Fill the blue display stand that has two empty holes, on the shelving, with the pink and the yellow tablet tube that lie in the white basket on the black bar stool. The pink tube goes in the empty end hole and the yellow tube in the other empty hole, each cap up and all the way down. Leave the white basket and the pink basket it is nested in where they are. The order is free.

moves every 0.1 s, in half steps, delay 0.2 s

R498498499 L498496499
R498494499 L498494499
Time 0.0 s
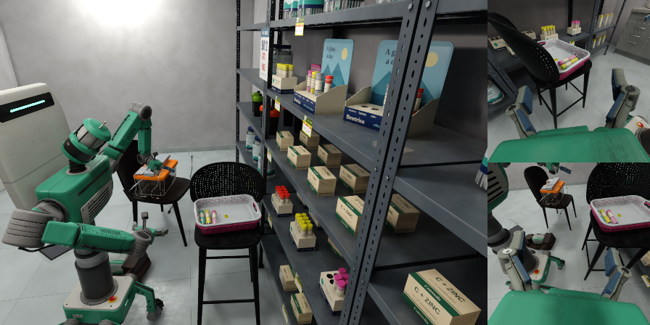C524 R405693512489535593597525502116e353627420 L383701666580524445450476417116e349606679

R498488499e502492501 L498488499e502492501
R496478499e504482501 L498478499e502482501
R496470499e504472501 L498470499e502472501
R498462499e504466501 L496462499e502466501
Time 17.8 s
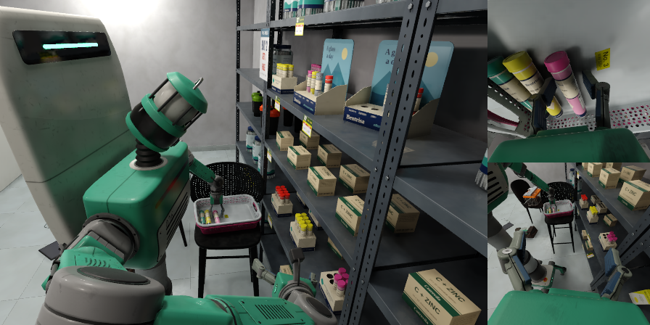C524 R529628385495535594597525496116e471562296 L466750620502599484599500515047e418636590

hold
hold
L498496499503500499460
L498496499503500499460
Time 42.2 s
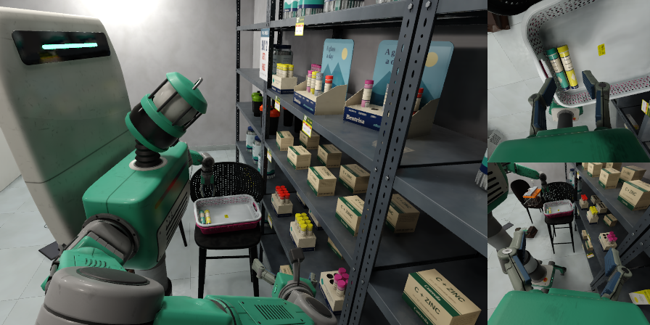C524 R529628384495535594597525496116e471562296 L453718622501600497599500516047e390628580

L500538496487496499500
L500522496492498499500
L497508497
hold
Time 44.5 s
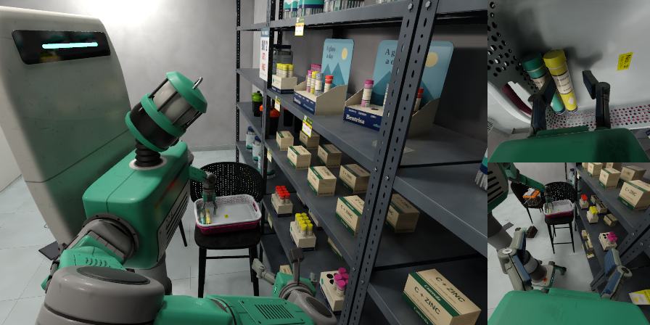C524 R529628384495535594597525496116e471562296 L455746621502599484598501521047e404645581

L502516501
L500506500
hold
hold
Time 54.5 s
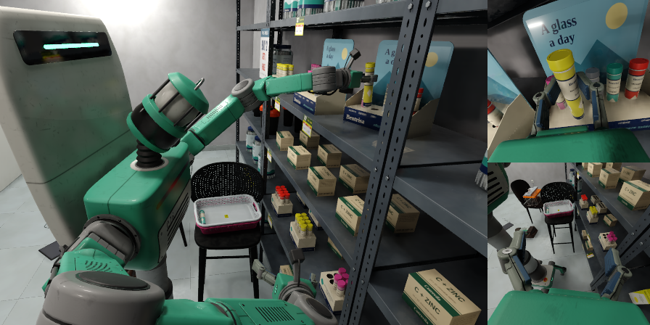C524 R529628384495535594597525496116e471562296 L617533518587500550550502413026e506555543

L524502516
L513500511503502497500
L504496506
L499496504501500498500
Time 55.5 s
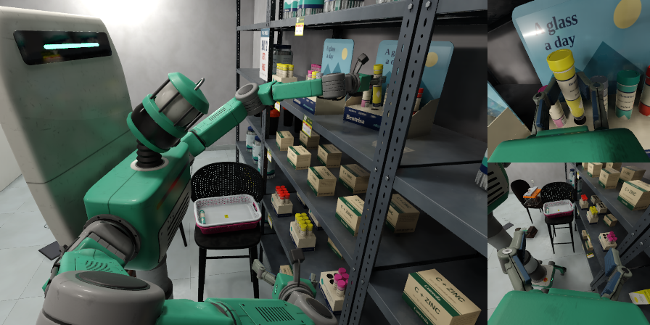C524 R529628384495535594597525496116e471562296 L624534521587495550550502413026e509558542

hold
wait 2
L497500503
L497504503
L497506503
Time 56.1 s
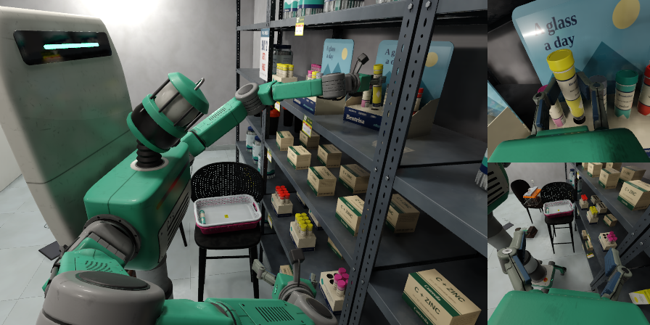C524 R529628384495535594597525496116e471562296 L624534521587496549550502413026e509558542

L497506501498500499500
L496506500
L492502499
L488500498
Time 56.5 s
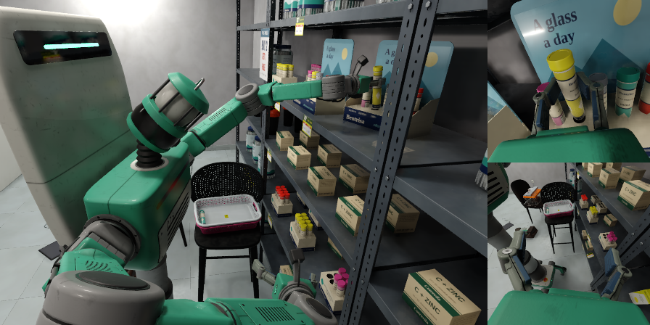C524 R529628384495535594597525496116e471562296 L624536521587496550550501413026e509559543

L488498498
L494498500499500504500
L499498502495500507500
L503498503495500509500
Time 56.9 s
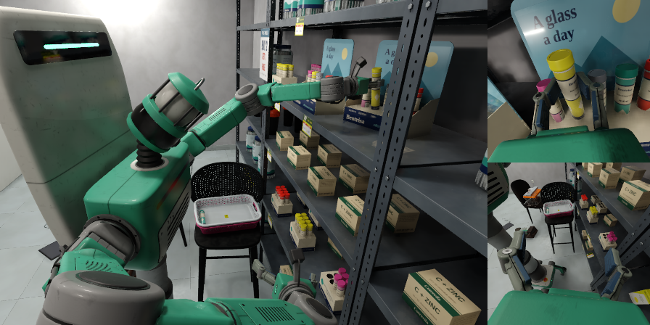C524 R529628384495535594597525496116e471562296 L623537521587496549550501413026e509558543

L505496504494500511500
L505496504494500511500
L505496504495500509500
L505496504495500509500
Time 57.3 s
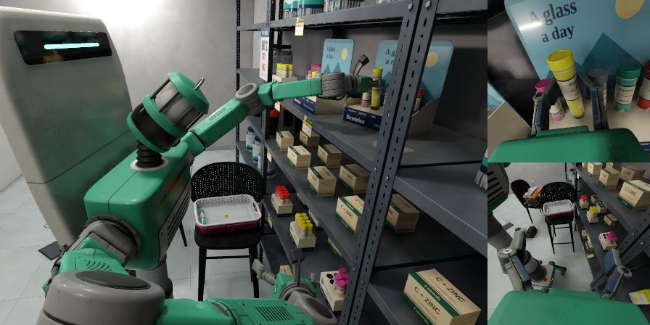C524 R529628384495535594597525496116e471562296 L624537522587504550550501413026e509558541

L504498506495500509500
L504500506495500509500
L504500506495500509500
L502500505495500507500
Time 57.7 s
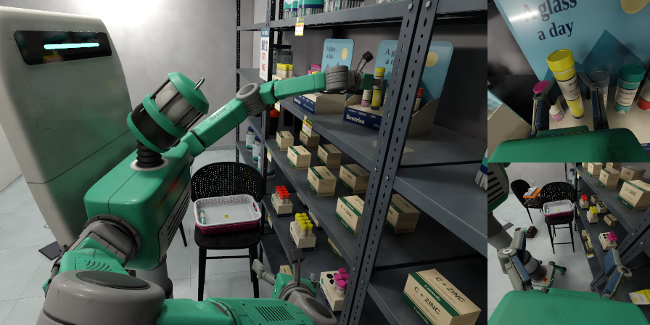C524 R529628384495535594597525496116e471562296 L626537523586512549550501413026e511557538

L500502504496500505500
L500504504
L499506502
L497508501
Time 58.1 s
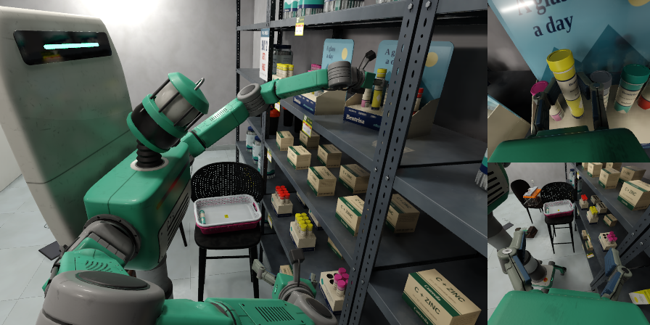C524 R529628384495535594597525496116e471562296 L628538523585518549550501413026e511558537

L497508501
L499508502
L497508501
L497508501
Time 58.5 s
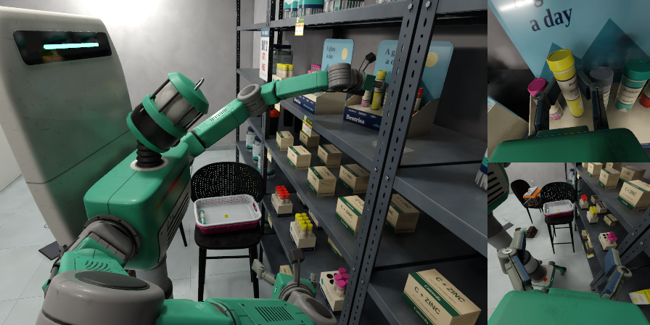C524 R529628384495535594597525496116e471562296 L628541523585518549550501413026e511558537

L497508501
L497508501
L497508501
L497508501
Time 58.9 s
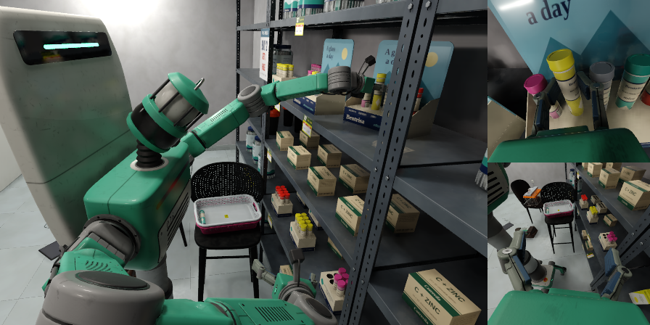C524 R529628384495535594597525496116e471562296 L628543523585518549550501413026e511559539

L497508501
L497508501
L497508501
L497508501
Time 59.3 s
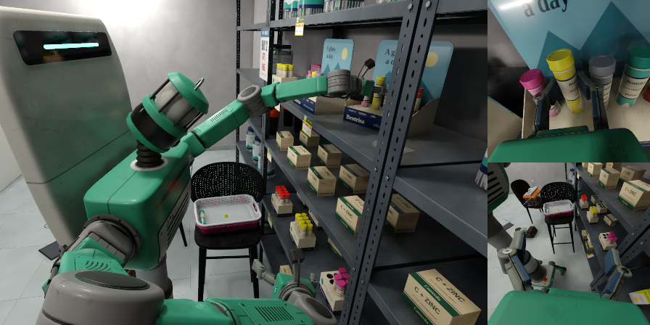C524 R529628384495535594597525496116e471562296 L628545523585518549550501413026e512560540

L497508501
L497506501
L497506501
L497508501
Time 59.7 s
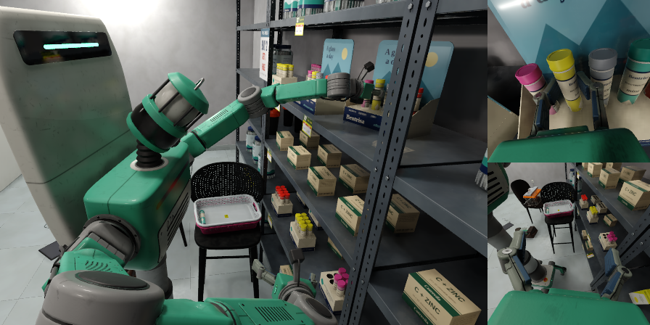C524 R529628384495535594597525496116e471562296 L628548524585518549550501413026e512561541

L497508501
L497504501
L497502501
hold
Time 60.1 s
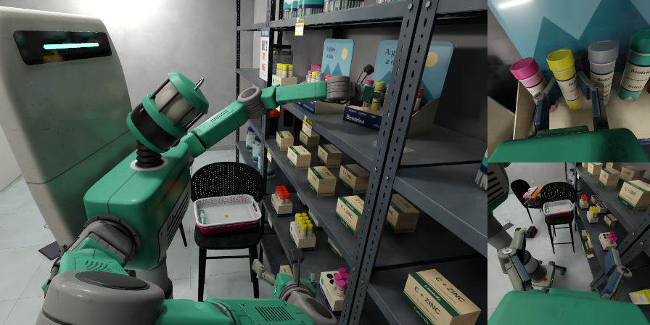C524 R529628384495535594597525496116e471562296 L628550523585518549550501413026e512561541

hold
L497498501500500500500
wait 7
L497498501500500500510
L497498501500500500507
hold
hold
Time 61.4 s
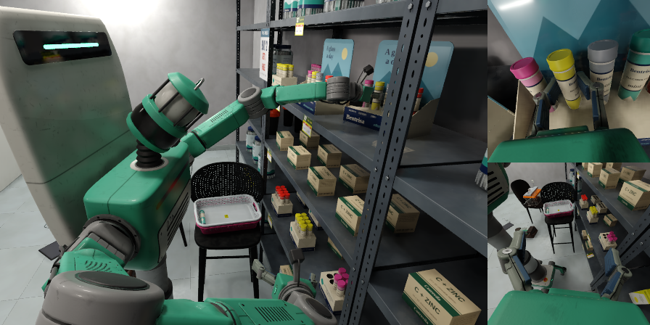C524 R529628384495535594597525496116e471562296 L628550523585517549550501413026e512561541

L493496502
L490496498
L483498494
L473496487
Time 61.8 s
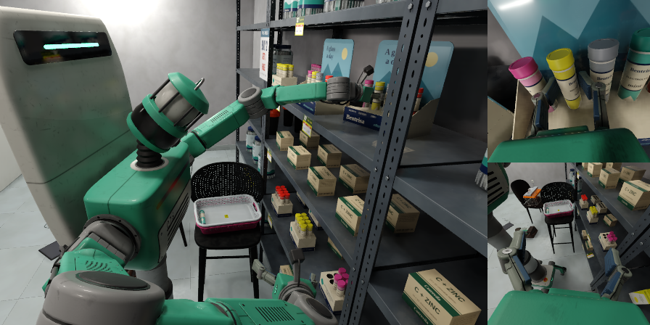C524 R529628384495535594597525496116e471562296 L628550523585518549550501413033e511561542

L460492483500500500506
L445486475
L434482466497500501517
L423478460
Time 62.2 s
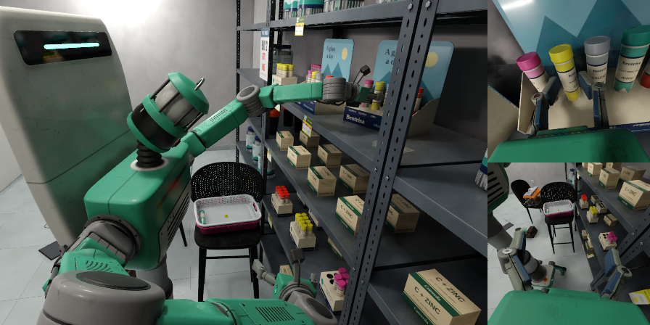C524 R529628384495535594597525496116e471562296 L623550521585517549550501413033e510560544

L414476457500498500511
L408474455
L404470453500500500508
L404470455499500497500
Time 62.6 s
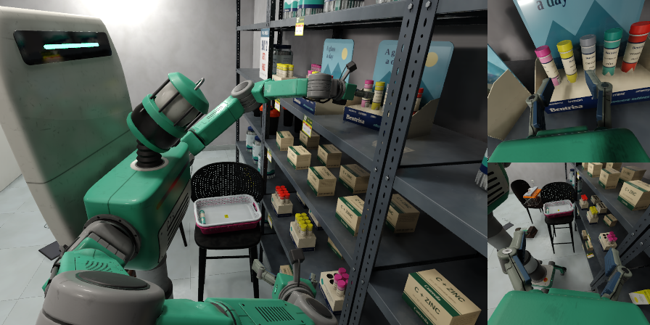C524 R529628384495535594597525496116e471562296 L605545511585517549550501413061e503554547

L405472458
L418476462500498500500
L433480468
L453486478
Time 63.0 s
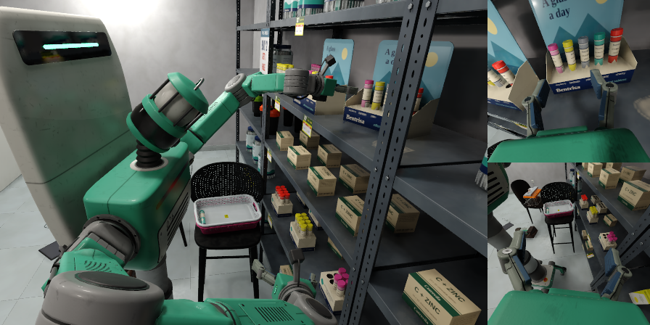C524 R529628384495535594597525496116e471562296 L587540502586516549549500413069e499549547

L471490487
L484494496
hold
hold
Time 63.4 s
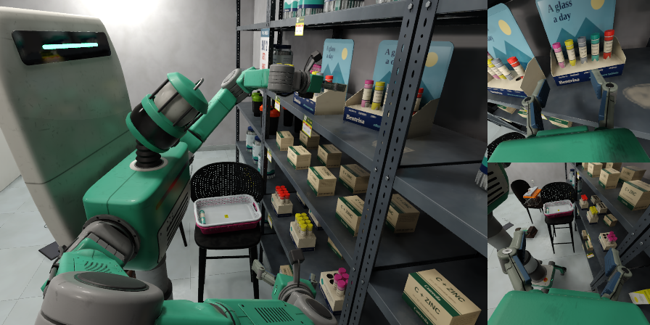C524 R529628384495535594597525496116e471562296 L576537496586516549550500413069e496545546

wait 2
L499498504
hold
L498498506
hold
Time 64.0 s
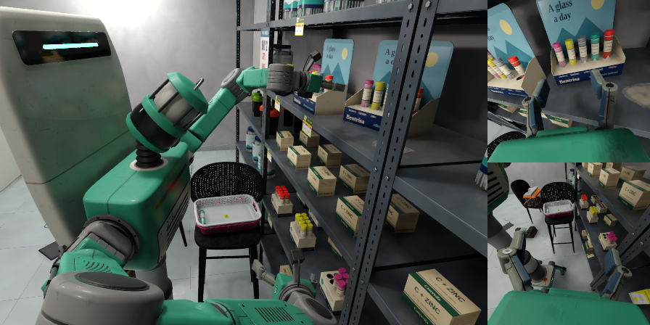C524 R529628384495535594597525496116e471562296 L576537496585516549550500413069e496545545

hold
hold
hold
hold
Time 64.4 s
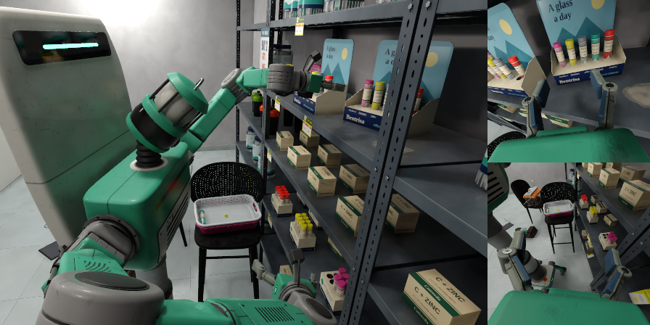C524 R529628384495535594597525496116e471562296 L576537496585516549550500413069e496545546

hold
hold
hold
hold
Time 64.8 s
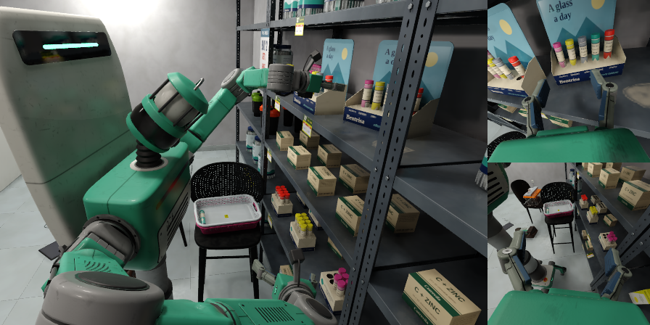C524 R529628384495535594597525496116e471562296 L576537496585516549550500413069e496545546

hold
hold
hold
hold
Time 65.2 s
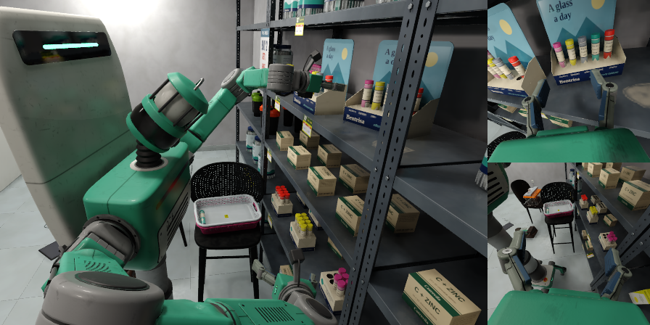C524 R529628384495535594597525496116e471562296 L576537496585516549550500413069e496545546

done
